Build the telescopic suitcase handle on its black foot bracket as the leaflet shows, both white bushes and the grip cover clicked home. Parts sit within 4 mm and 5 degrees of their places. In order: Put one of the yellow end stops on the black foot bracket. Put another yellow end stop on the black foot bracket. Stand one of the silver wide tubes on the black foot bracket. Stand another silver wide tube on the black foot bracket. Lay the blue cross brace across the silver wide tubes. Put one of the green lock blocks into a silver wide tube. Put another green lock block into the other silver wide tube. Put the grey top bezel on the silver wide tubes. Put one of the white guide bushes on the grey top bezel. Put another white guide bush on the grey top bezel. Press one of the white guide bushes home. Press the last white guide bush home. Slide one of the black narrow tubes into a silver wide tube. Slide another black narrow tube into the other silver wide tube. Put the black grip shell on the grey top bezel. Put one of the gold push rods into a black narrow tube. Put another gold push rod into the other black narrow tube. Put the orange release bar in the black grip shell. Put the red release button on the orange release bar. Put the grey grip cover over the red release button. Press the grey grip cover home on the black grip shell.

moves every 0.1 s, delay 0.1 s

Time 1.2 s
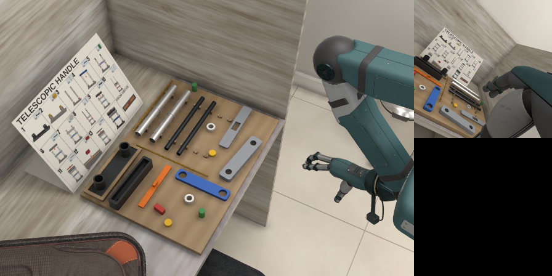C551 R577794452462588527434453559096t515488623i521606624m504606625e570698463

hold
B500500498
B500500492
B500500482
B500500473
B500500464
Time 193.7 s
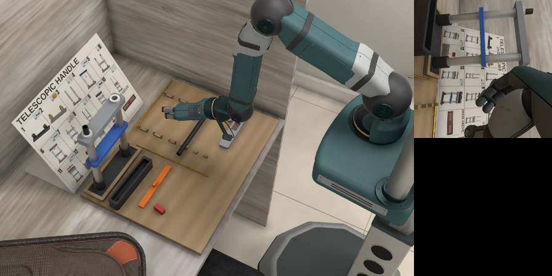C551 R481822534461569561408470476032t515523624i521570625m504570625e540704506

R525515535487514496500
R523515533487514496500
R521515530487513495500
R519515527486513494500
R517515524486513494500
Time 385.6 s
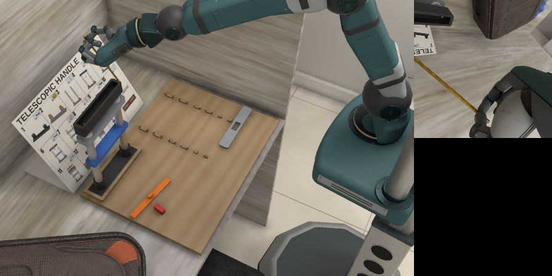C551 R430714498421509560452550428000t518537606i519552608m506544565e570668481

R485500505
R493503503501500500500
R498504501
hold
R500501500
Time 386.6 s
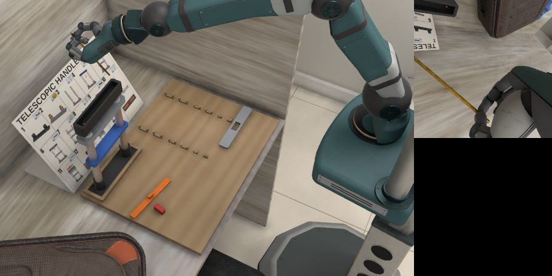C551 R424714500421509560452552429000t518537606i519552608m506544565e564672482

R502506495500499500500
R503510493
R504513493
R503515495
R502515498500500500500
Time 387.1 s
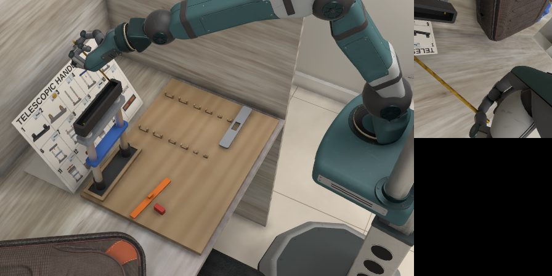C551 R425719497420509559453552428000t518537606i519552608m506544565e564672482

R502512501
R502509502
R502505502
hold
R500501501
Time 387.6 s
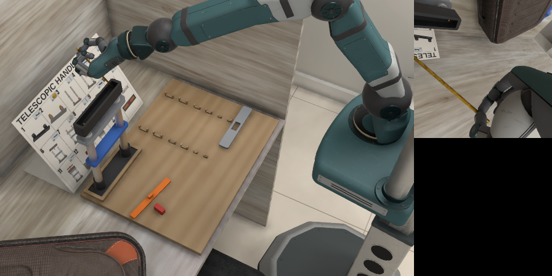C551 R426724497420509559453552428000t518537606i519552608m506544565e563672482

hold
hold
hold
R501499499
R502499498
R501500497
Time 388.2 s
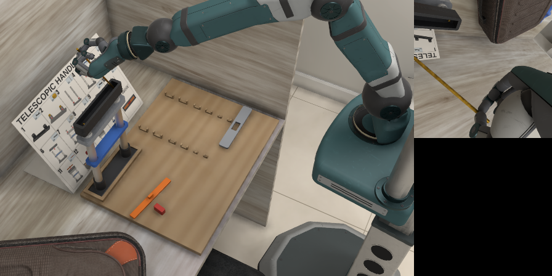C551 R426724497420509559453552428000t518537606i519552608m506544565e563672482

R500501496
R498502496499500500500
R498503495
R498502496500499500500
R499501497
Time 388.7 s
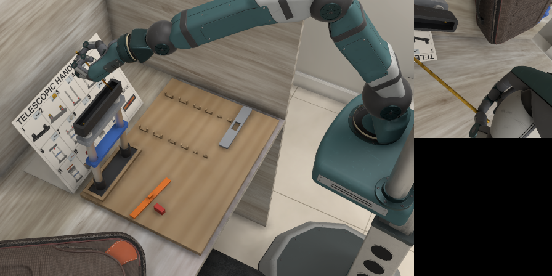C551 R425725495420510559454551428000t518537606i519552608m506544565e563672481

hold
hold
hold
R501500502499501501500t499502499i501497497
R502500505497502502500
R505497510494504504500
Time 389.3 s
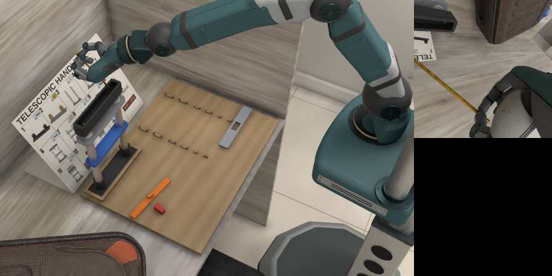C551 R425725495420509559453550427000t518537606i519552608m506544565e563673481

R507495515491506506500
R508493518490507508500
R509494520489507508500
R509495521489507508500
R509495522488507508500
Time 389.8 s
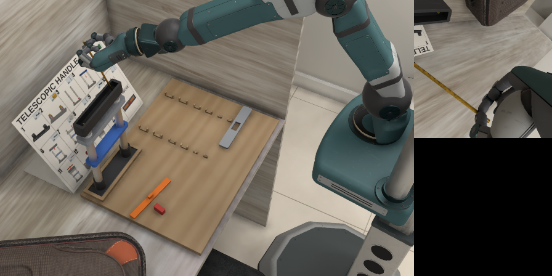C551 R429723503425511565440532426000t517537606i520552607m506544565e566671483

R509495523488507507500
R509496522488507507500
R507497518490506506500
R505497514493504504500
R503499508496502502500
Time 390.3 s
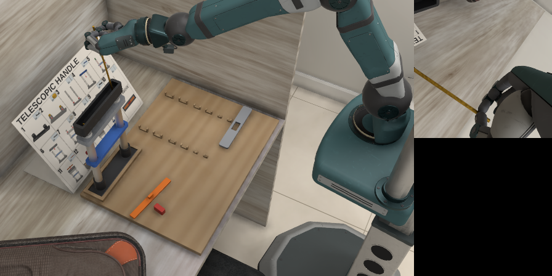C551 R434721513431516571430509429000t517537606i520552607m506544565e568669485

hold
hold
hold
R501503502
R501508504499501501500
R502516507497502501500
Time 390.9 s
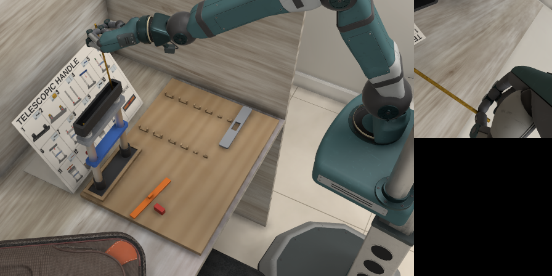C551 R434722515432516571429507430000t517537606i520552607m506544565e569669486

R503523509496502501500
R503530508497502501500
R503535507497502501500
R502540505498501501500
R502545503
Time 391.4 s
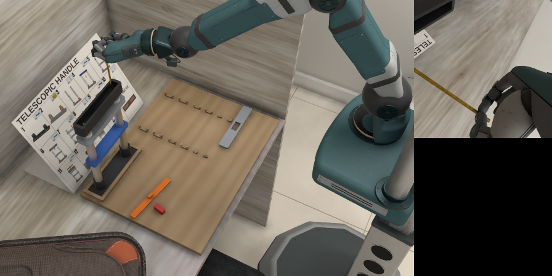C551 R436736519434519573426501432000t517537606i520552607m506544565e564672488

R501548501
R501549501
R502547501
R502544501500500501500
R501538500
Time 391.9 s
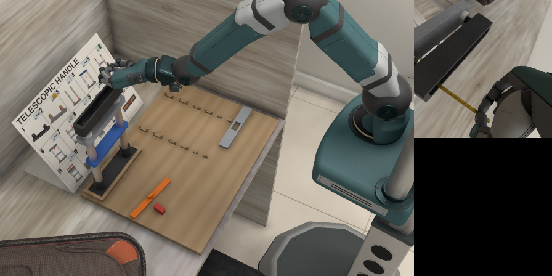C551 R436760519434519573426501433000t517537606i520552607m506544565e553681490

R501530500
R500519500t500503499i500497499
R501511500t500502499i500498499
R500504500t500501500i500499500
Rt500499500i500501500
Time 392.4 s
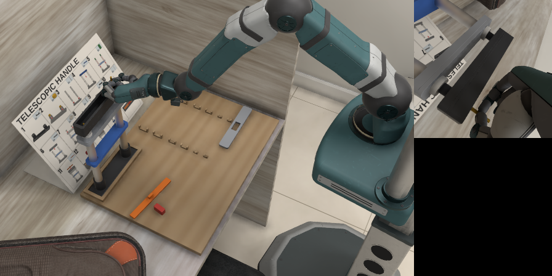C551 R436772519434518573426500433000t517537606i519552608m506544565e546688491

Rt500496500i500503500
Rt500494500i500506499
Rt500494501i499510500m500500502
Rt500498500m500500506
Rm500500506
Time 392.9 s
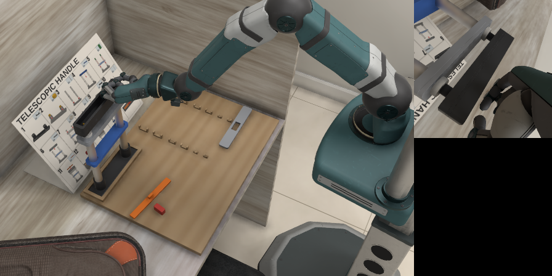C551 R436772519434518573426500433006t517531607i519559607m506544566e546689491

Rm500500506
hold
Rm500500503
hold
hold
R502497498
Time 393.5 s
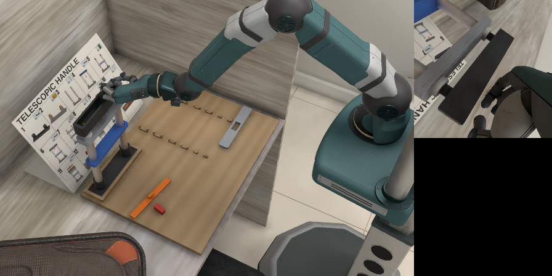C551 R436772519434519573426500433007t517532606i518563608m506544574e546689491

R505493495
R510485490499499500500
R514480486499498500500
R513481487
R510485490500499500500
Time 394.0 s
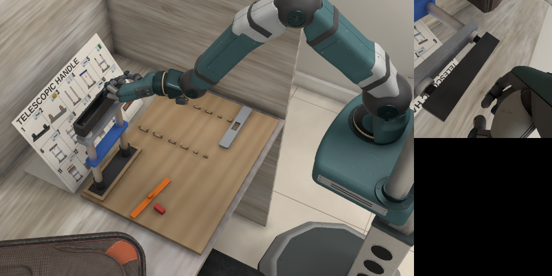C551 R441766515433519571427500431007t517532606i518563608m506544574e550684489

R505492495500499500500
hold
hold
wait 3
Rt501497505i499504506
Rt501485514i497517515
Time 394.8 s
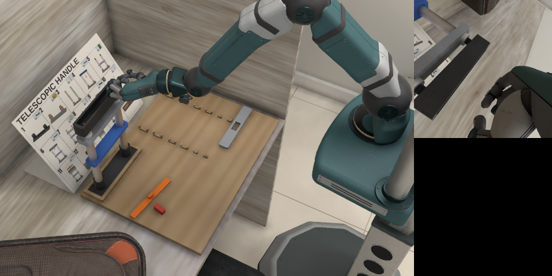C551 R443763513432519571428500431007t517532606i518563608m506544574e554680488

Rt502469518i497533517
Rt499465513i498537509
Rt499472504
Rt497485499
Rt498492498
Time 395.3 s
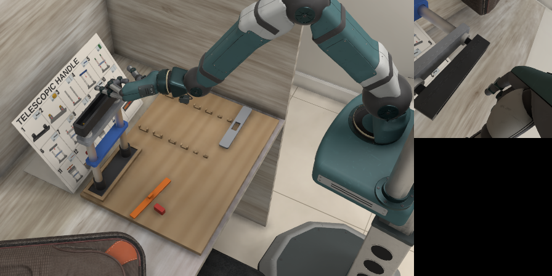C551 R442763513432519571428500431063t518495625i515603625m506544574e554680488

Rt498496499
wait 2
R501501500498500500500t499505501i500491501
R502501500496501499500t500511501i500483501
R503502499491502499500t500515501i500484501
R505504498487502499500t500513500i500487500
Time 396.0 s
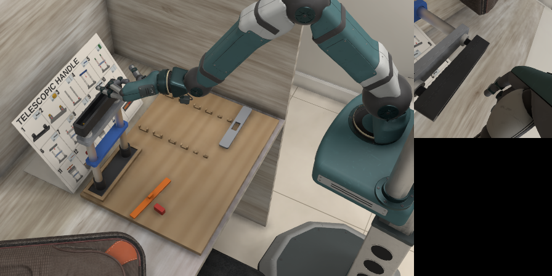C551 R443763513432521571428498431062t515493624i515596625m506544574e554680488

R506506498484503498500t500512500i500487500
R507506498482504498500t500513500i500487500
R508507499481505498500t500513500i500488500
R508507498481505498500t500511500i500488500
R507507498481505497500t500509500i500495500
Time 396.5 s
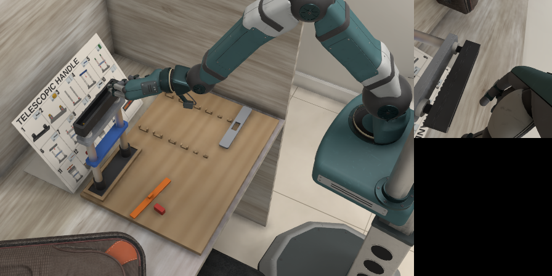C551 R446767512437542565423482438031t515513624i515575625m506544574e556678488

R507507498481506498500t500509500i500495500
R507507499481506498500t500499500i500499500
R507508498482506498500t501502499i501493499m500500498
R507510497482506498500t500504500i500498500m499500500
R506512496482507497500t500505500m500500501
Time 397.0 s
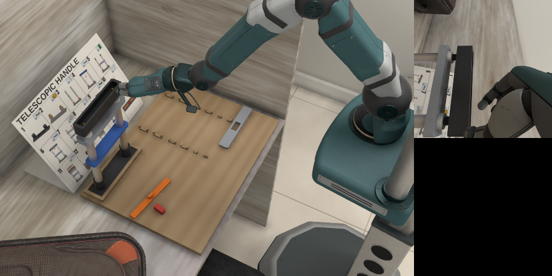C551 R450771510445564554417467455020t515521624i515567625m506544574e558677488

R505514496481507497500m500500501
R505515496482507498500i500498500
R505516495482507498500t500505499i500494499m500500497
R505516495482508497500t500502500i500498500m500500499
R505516495482508497500i500502500m500500501
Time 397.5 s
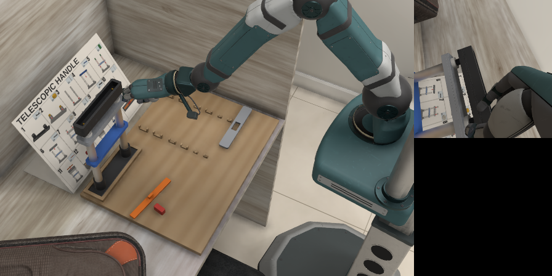C551 R453779507454581536411459478012t515527624i515564625m506543574e557678489

R505516495482508498500m500500502
R505516495483509498500
R505518495483509498500
R505522493483509497500
R506528491483509497500
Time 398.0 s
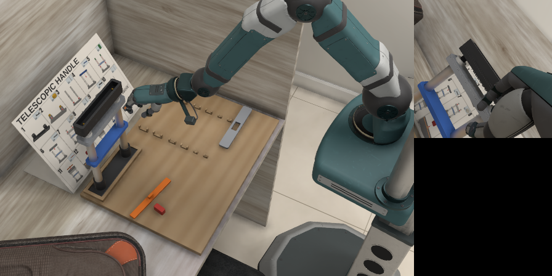C551 R456788504461591515409460505012t515528624i516566625m506543574e554680489

R506535488483509497500
R506541486483509497500
R506545485483509497500
R507547485483510497500
R507548484483510497500
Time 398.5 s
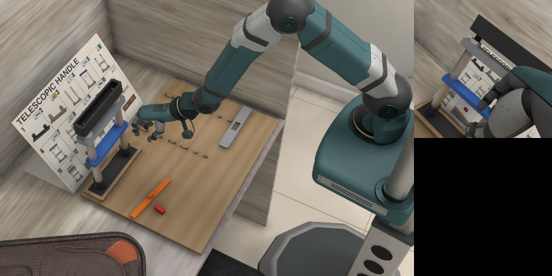C551 R459807497467594492410470531012t515528624i516566625m506543574e545689489

R507548484483510497500
R507548483484510497500
R507548484484510497500
R507544485486510497500
R506538487488508497500
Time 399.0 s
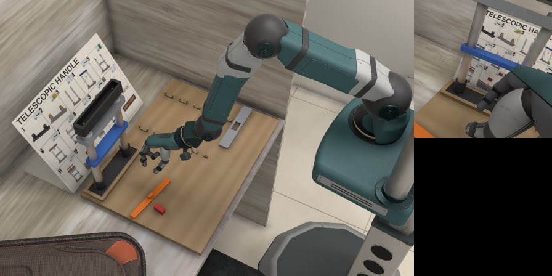C551 R463831488468590470416488553012t515528624i516566625m506543574e534706488

R504527491491506498500
R503516495494504499500
R501507498
hold
hold
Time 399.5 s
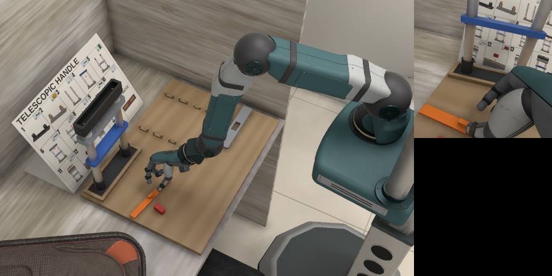C551 R464844483468586461422499562012t515528624i516566625m506543574e530716486

hold
R499504499
R498508497499500499500
R496512494
R495512493499500500500
R496512494
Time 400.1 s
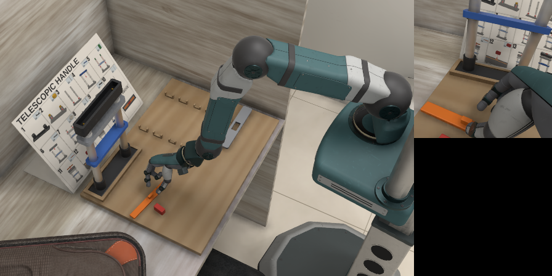C551 R463847482468586460421500562012t515528624i516566625m506543574e529719485

R496510495499500500500
R497507497
R498505498
hold
hold
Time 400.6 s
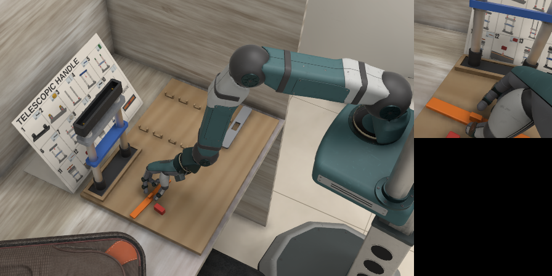C551 R462851479468586459421501562012t515528624i516566625m506543574e528724484

hold
Rt500505500i500496500
hold
Rt500505500i500496500
Rt500505500i500496500
Rt500504500i500496500
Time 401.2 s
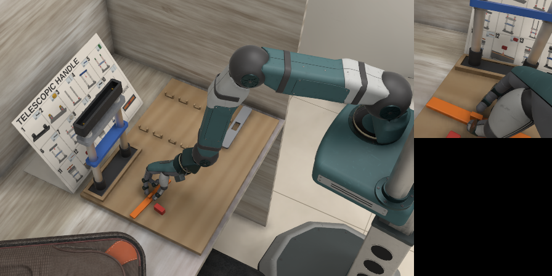C551 R461852479468585459421501562007t515532624i516563625m506543574e528724484

Rt500504500i500496500
Rt500504500i501495500
Rt500504500i501495500
Rt499500500i501495500
Rt500503499i500497499m500500499
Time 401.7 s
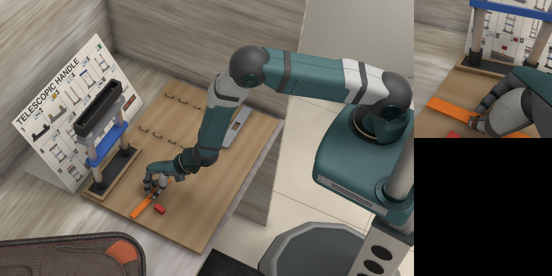C551 R462852479468585459421501562000t516537625i516557626m506543574e528724484

Rt501508497i501494497m500500497
Rt501512496i501491496
Rm500500497
Ri502490497m500500497
Rm500500497
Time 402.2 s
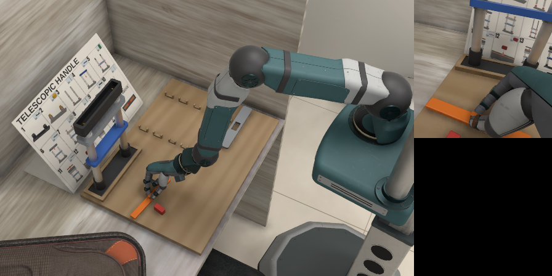C551 R461852479468586459421501562000t515538624i516556625m506544572e528724484

Rm500500497
hold
R500498500m500500497
R500495500
R500488501
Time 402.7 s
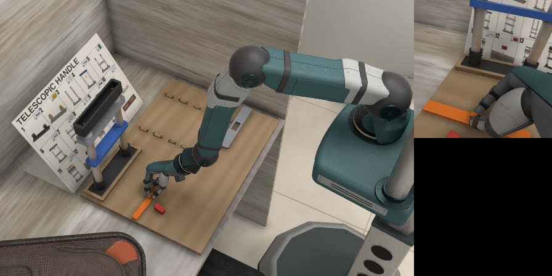C551 R461851479468585459421501562000t515538624i517556626m506544568e528724484

R499479502501499500500m500500497
R496468503
R492457505502499500500
R489449508503499499500t502510497m500501498
R488445509503498499500
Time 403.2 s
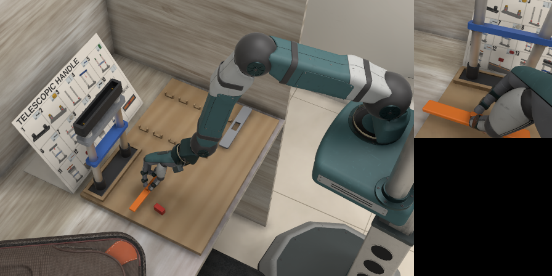C551 R460839481469586460421499561000t515538624i517556626m507544564e531713485

R488444509503498499500
R488444510503498499500
R487443510503498498500
R486443511503498498500
R486443511503498498500
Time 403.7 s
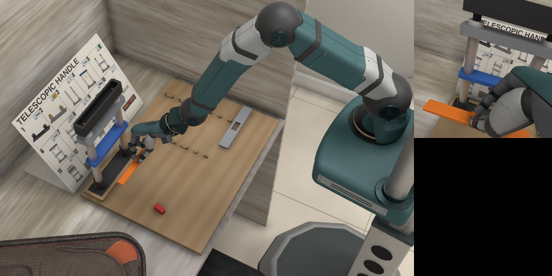C551 R454810486472589464419498558000t516538624i517556626m506545562e542692486

R486444512503499497500
R486444513502500496500
R486445514501500495500
R485445515501500494500
R483446515501500493500
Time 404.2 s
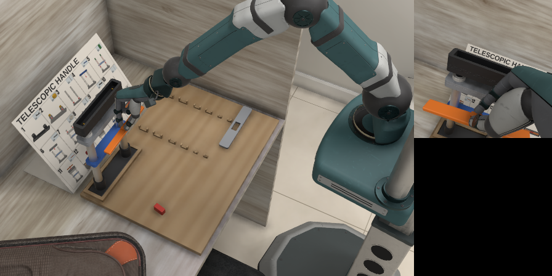C551 R447782492477592468418500557000t516538624i517556626m506545562e553680487

R479452515501499493500
R474463516502498492500
R471478515502498492500
R472492513502497493500
R479502508501498496500
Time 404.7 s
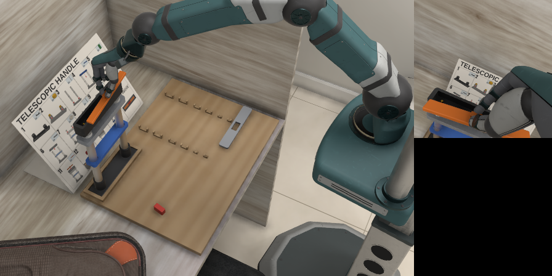C551 R436760500490595470418509556000t516538624i517556626m506545562e550683489

R489505504501499498500
R497504501
hold
hold
hold
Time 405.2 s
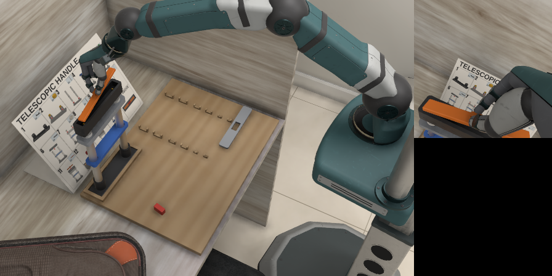C551 R431762502495595471417513554000t516538624i517556626m506545562e544690491

R500503501500501501500
R499505501t503510497
R499507501499501501500
R499507501499501501500
R499506502
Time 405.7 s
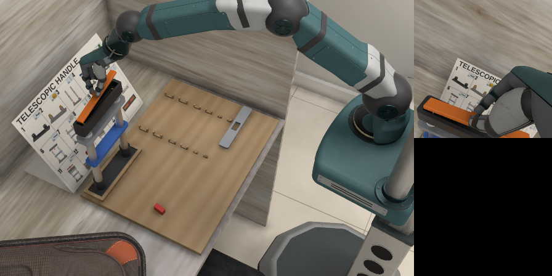C551 R430764503494595470417512555000t517538624i517556626m506545562e544691491

R498504502
R497503502500500500500
R497503502
R499502501
R500502500
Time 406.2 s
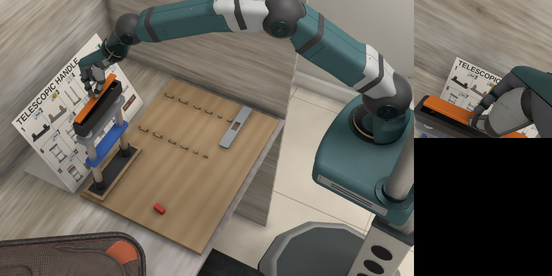C551 R429766503493595470418512556000t517538624i517556626m506545562e543692491

R501502500
hold
hold
hold
R501497500501498500500
R502496499503495500500
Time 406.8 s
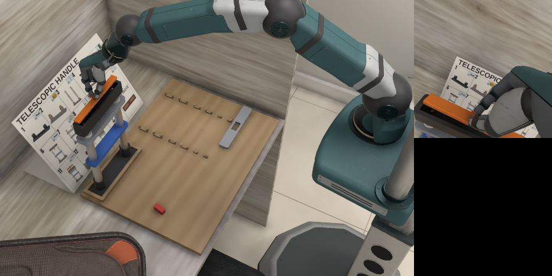C551 R429767503493595470418512556000t517538624i517556626m506545562e543692491

R503496499504494500500
R503497499504494499500
R501499500
R498502501
R497503501
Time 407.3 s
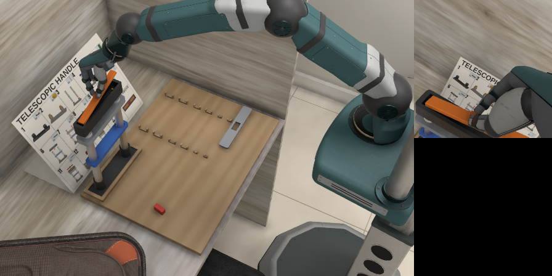C551 R430765503496597475413510549000t517538624i517556626m506545562e544691491

R497503501
R499503501
R500503501
hold
R500501500
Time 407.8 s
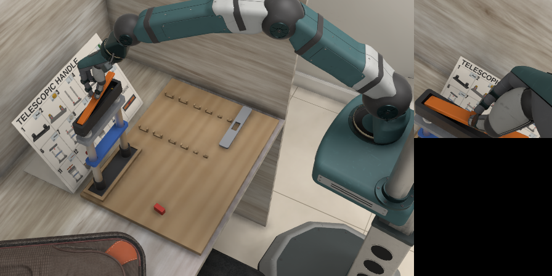C551 R429767504496597475413510549000t517538624i517556626m506545562e542693491

hold
hold
R500502499
R500505498500499501500
R500508499501499501500
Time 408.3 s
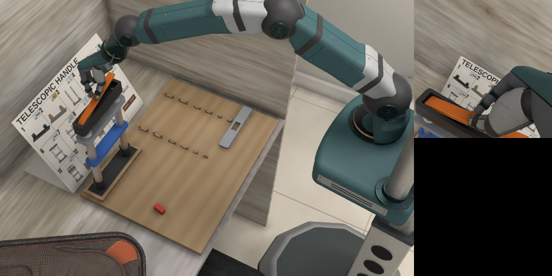C551 R429768503496597475413510549000t517538624i517556626m506545562e542693491

R501508501502498502500t501509497i501490496
R503507502503498505500
R504505501503498508500
R504505500503499509500
R503504500502499508500
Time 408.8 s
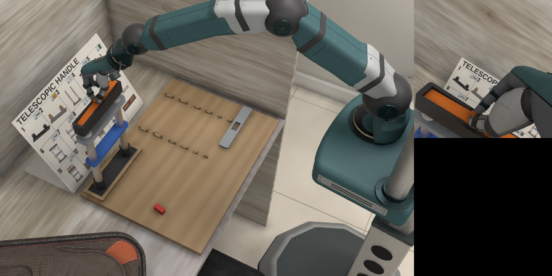C551 R430771504489597478411500546000t517538624i517556625m507545562e544691491

R502503501
hold
R501500501500500500500
R500500500
Rt500507498i501493498
Rt500502499i500497499
